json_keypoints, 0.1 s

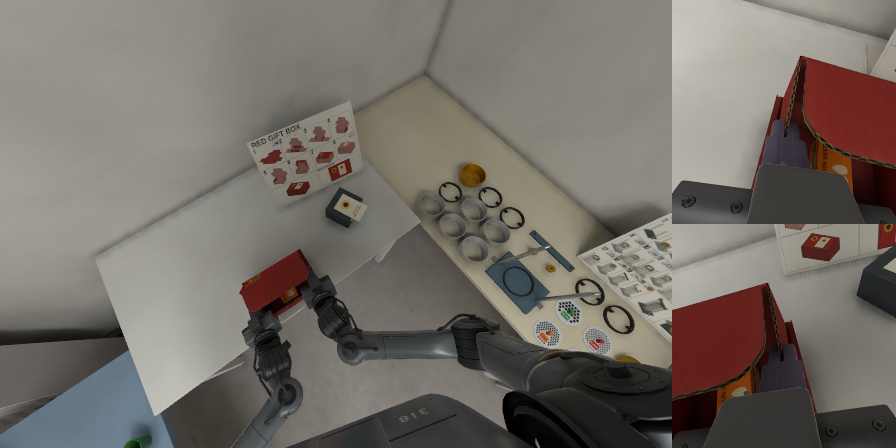R 389 25 158, 83 18 -53, 19 -98 -4, 2. L 334 216 158, 81 27 -53, 34 -94 4, 2. Base. Camera 213 -17 986, 35 -11 -93, -30 -95 0
{"right": {"points": [289.7, 3.5, 222.0, 387.1, 35.9, 158.9, 391.3, 14.6, 158.1]}, "left": {"points": [237.2, 182.8, 220.8, 337.5, 205.4, 158.0, 330.1, 225.8, 157.2]}, "base": [0.0, 0.0, 0.000]}

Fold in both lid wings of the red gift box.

{"right": {"points": [271.4, -3.4, 186.7, 377.1, 31.4, 140.6, 381.3, 11.8, 139.9]}, "left": {"points": [218.3, 179.8, 186.0, 326.9, 204.4, 140.3, 320.4, 223.3, 139.5]}}
